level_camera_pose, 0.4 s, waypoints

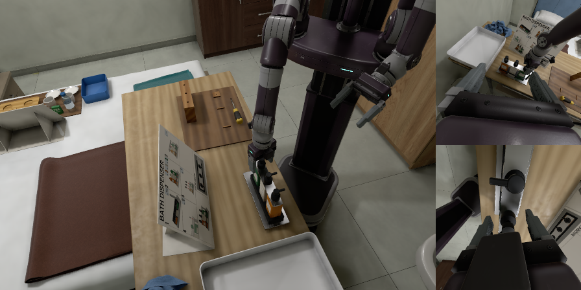R 106 906 665, 1 100 0, -84 1 -54, 72. L 352 638 647, -72 55 -43, -52 0 86, 94. Base. Camera 1062, -5 76 65, 100 7 0
R526726416501600500416501446072 L588660412428555457448500586094 B500500500

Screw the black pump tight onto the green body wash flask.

R526726416501600500488500401072
